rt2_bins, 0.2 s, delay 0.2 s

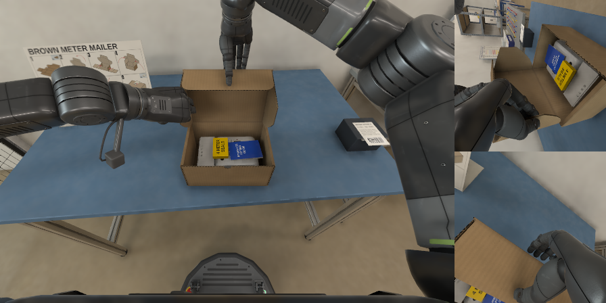R 536 -3 1151, -27 0 -96, 96 0 -27, 66, tips 15 5 124, 21 86 125, 4 86 125, -13 86 121, -27 89 109. L 448 124 1084, 70 4 -71, -5 100 1, 0, tips 15 -35 125, 21 -50 125, 3 -52 125, -12 -52 122, -28 -51 110. Base. Head 0 50. Camera 82 1 1396, 62 0 -78, 0 -100 0

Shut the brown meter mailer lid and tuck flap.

0 116 128 126 128 109 128 92 129 129 128 128 128 128 128 128 128 128 128 128 128 128 128 108 132 140 127 134 127 232 128 131 128 128 124 128 128 124 129 128 124 128 128 122 128 128 128 128 128 128
